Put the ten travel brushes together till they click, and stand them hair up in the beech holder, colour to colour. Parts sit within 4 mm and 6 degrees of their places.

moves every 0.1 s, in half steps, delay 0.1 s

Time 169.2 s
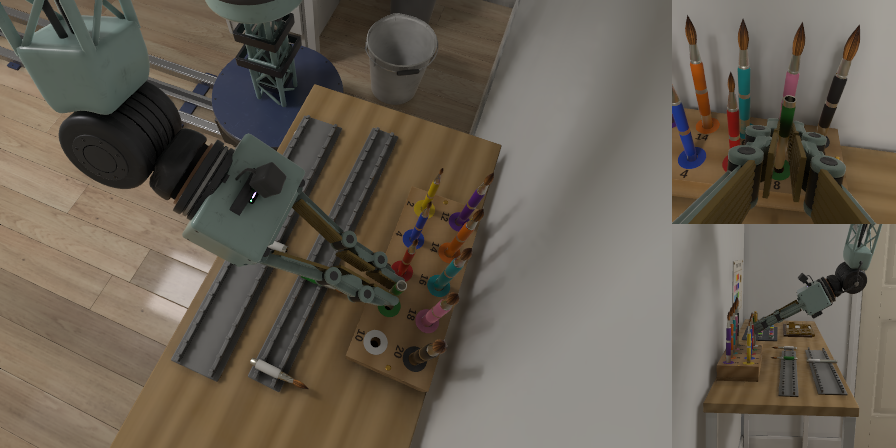C567 R514627280581548466461500408011e445479359

hold
hold
hold
R500508500
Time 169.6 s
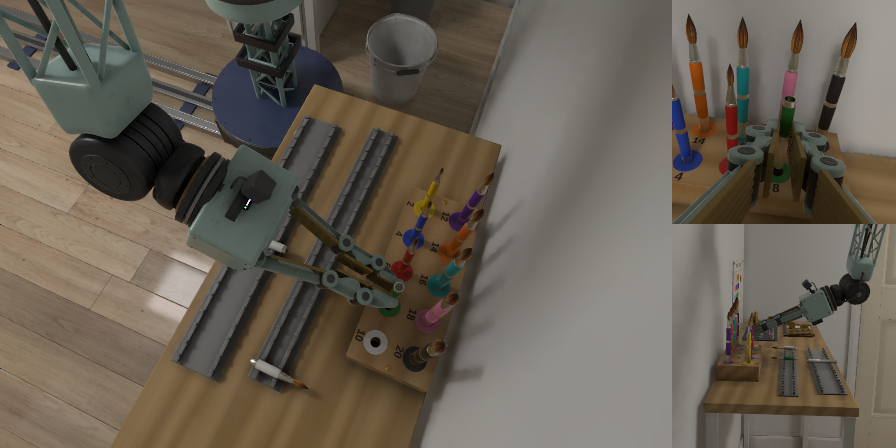C567 R515628279583542465461500408011e443484356

R500516500
R500524498
R500530500
R500532500498500500500
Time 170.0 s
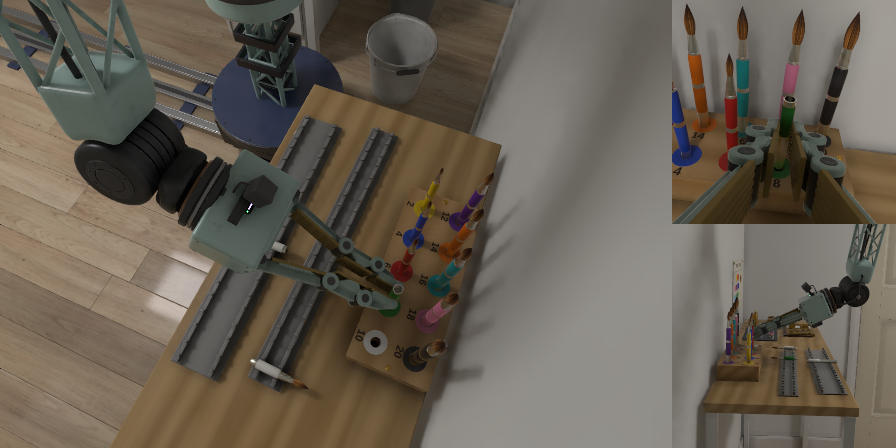C567 R515631279584543465461501408011e443487355

R500534500
R500532500
R500526500
R500516500
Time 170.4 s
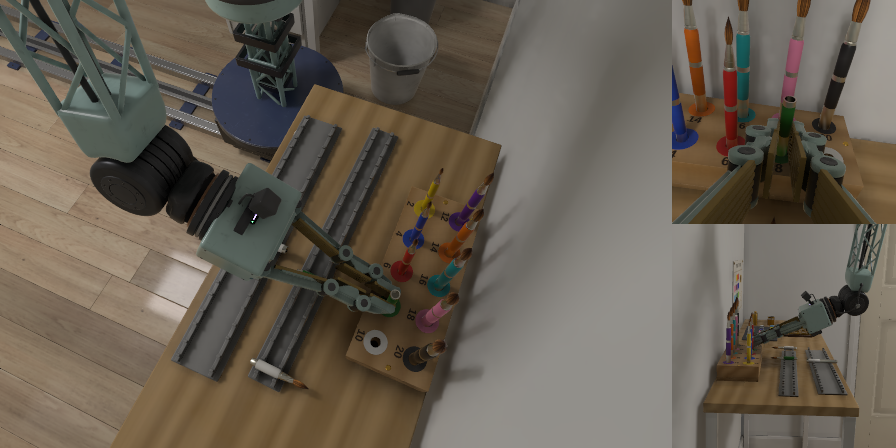C567 R515638279584542465462500408011e443493352

R500510500
hold
hold
R500500500
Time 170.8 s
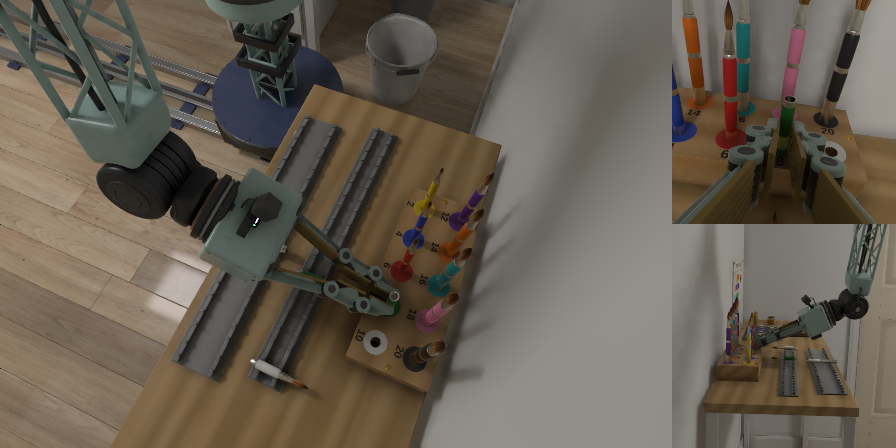C567 R515640279584542465461500408011e443495351

hold
hold
hold
R500500500500500500512
hold
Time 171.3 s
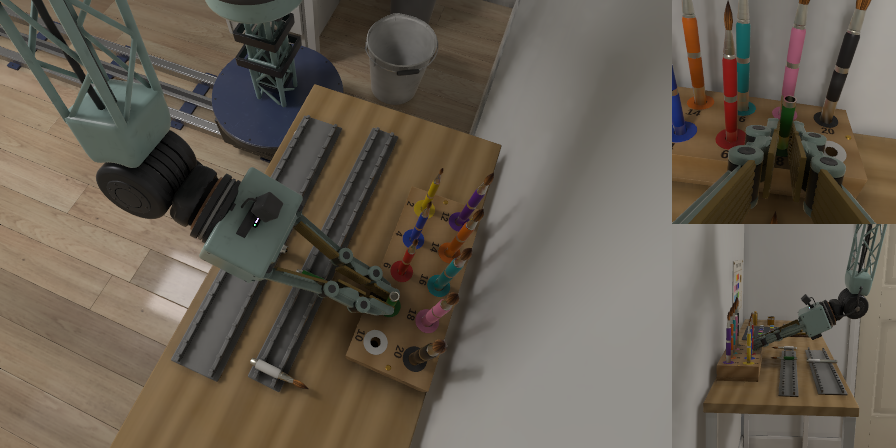C567 R515640279584542465461500408011e443494351

hold
hold
hold
hold
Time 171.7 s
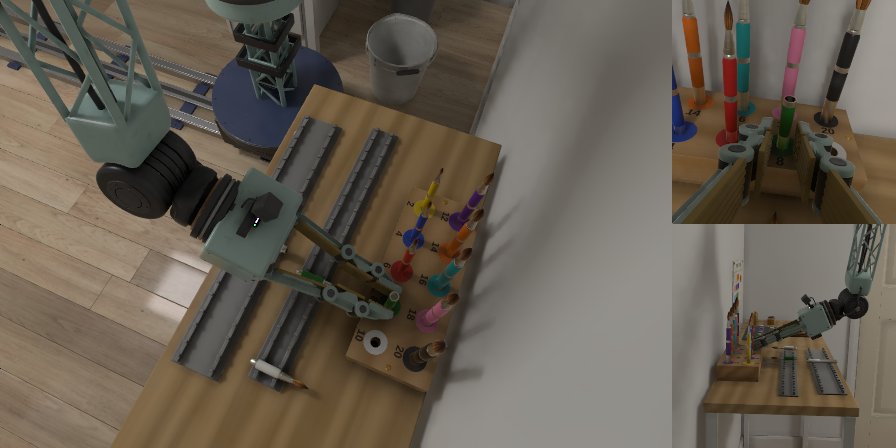C567 R515640279584542465461500408023e443494351

R494500502502500502500
R480498509505500512500
R465492516509500522500
R457488520514500531500
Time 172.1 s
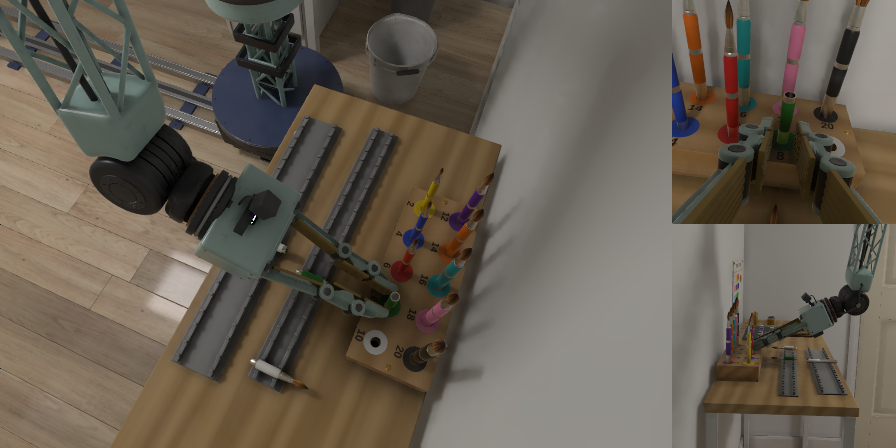C567 R512640280581548466461500408023e443492352

R453486521516500537500
R455482521516500539500
R455484519518502541493
R459486516518502541500
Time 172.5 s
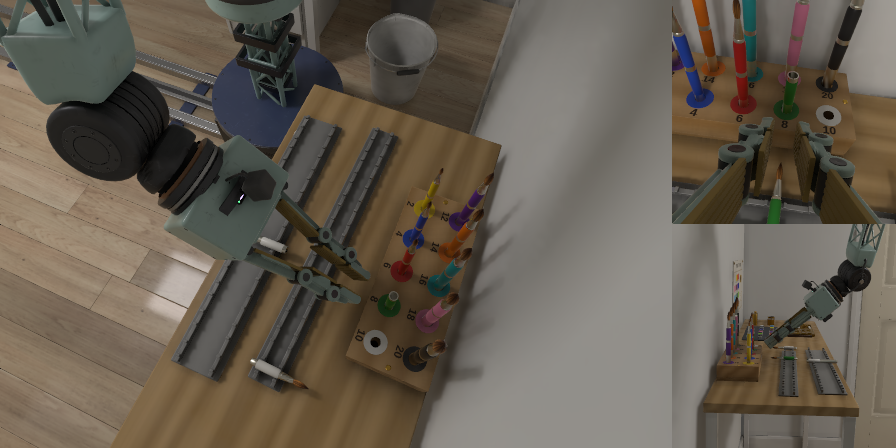C567 R502637285567568471461500408023e444476361

R465486514518500541500
R472490510516500537500
R478494507514500533500
R484498507512500531500
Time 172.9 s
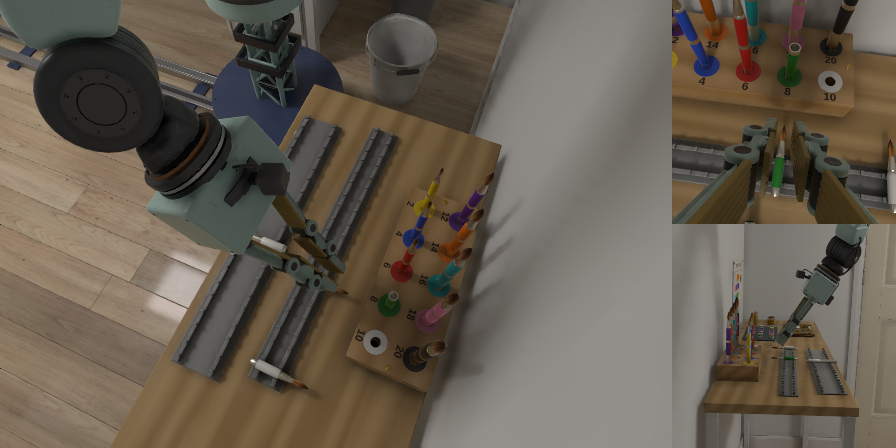C567 R495635287548586480460501408016e450464369

R486500505512500531500
R490502507512502529500
R492508504512502529500
R494512502514500531500
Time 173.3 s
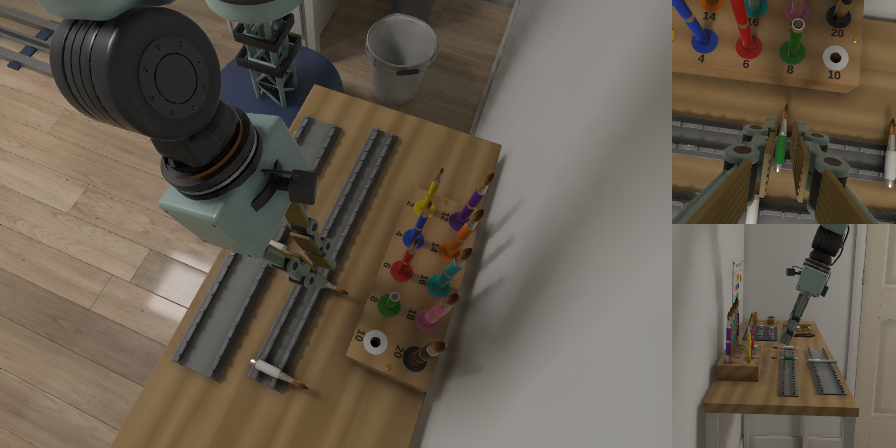C567 R492635289530594487460500409016e457462371

R496516500514500531500
R498520500512502527500
R500520500507502522500
R502514500
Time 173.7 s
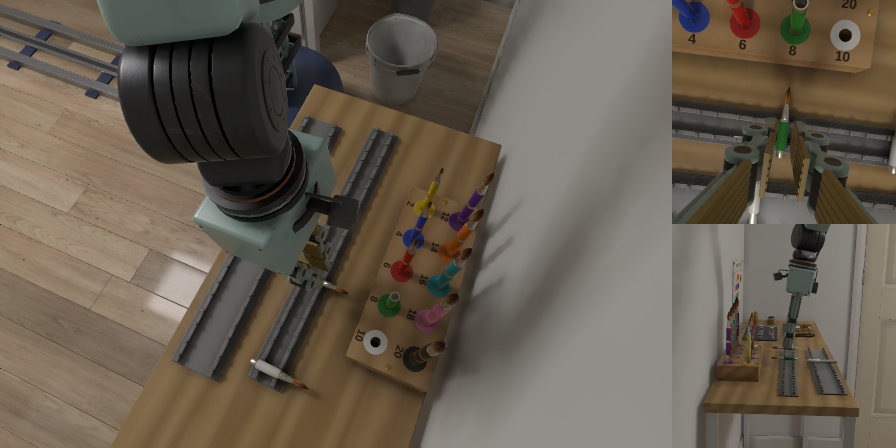C567 R492638289512599496459501409016e465465370

R502506500500500506500
hold
hold
hold
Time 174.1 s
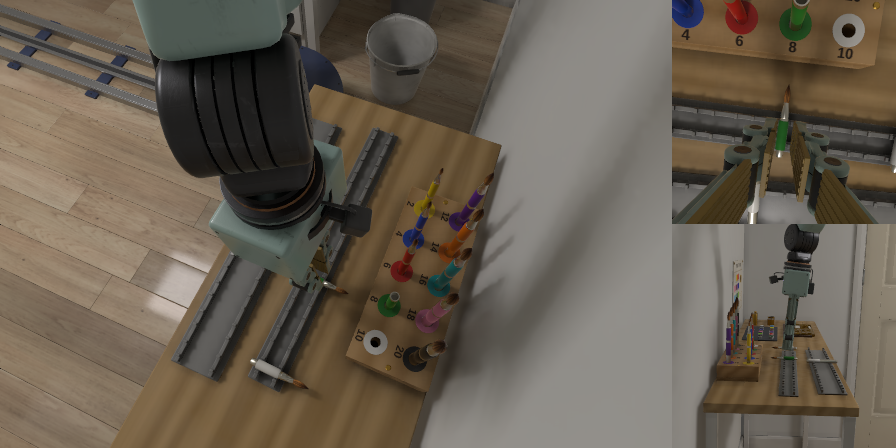C567 R492639289508600496459500409016e469467369

hold
R500516502
R498532502
R500540500
R500534500
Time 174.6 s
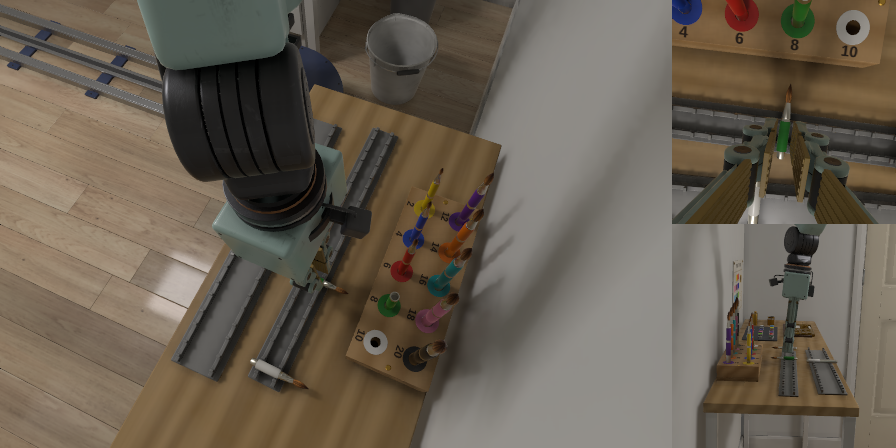C567 R492643289508600497459500409016e469469368

R500522500
R500516500
R500506500
hold
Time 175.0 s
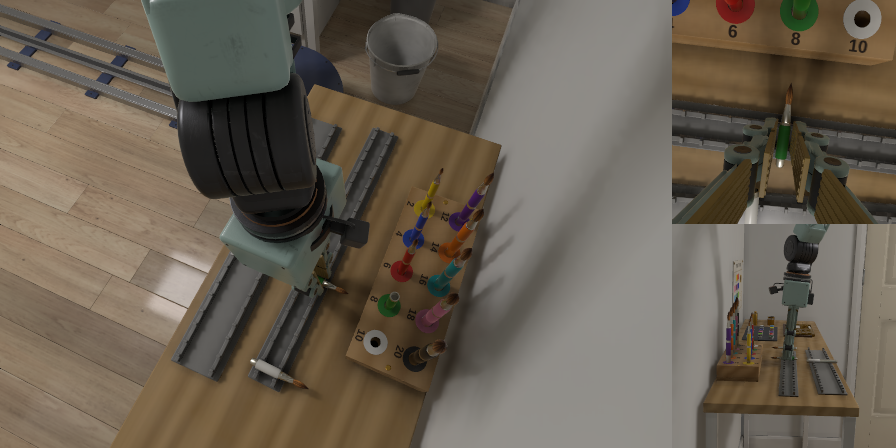C567 R492648289508600496459500409016e469473366

hold
R500504500500500500492
R500504500500500500492
R500504500500500500492
R500504500500500500488
